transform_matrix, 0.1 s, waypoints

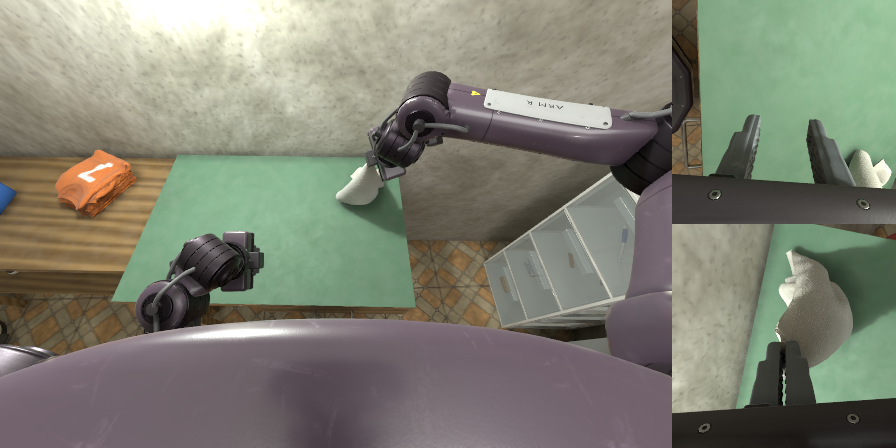R 578 -109 292, 61 0 -79, -75 -32 -58, 3. L 337 190 212, 38 1 -93, 93 2 38, 38. Base. Head 0 60. Camera 121 0 759, 50 0 -87, 0 -100 0
right matrix: 0.255 -0.752 0.609 0.578 -0.947 -0.321 0.000 -0.109 0.195 -0.576 -0.794 0.292; gripper: 0.003
left matrix: -0.024 0.926 0.376 0.337 1.000 0.021 0.012 0.190 0.003 0.376 -0.927 0.212; gripper: 0.038
base: 0.000 0.000 0.000
head: -0.001 1.048

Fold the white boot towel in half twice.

right matrix: 0.181 -0.724 0.666 0.568 -0.970 -0.243 0.000 -0.102 0.162 -0.646 -0.746 0.328; gripper: 0.000
left matrix: -0.023 0.930 0.366 0.337 1.000 0.021 0.011 0.191 0.002 0.366 -0.930 0.212
head: 0.015 1.042
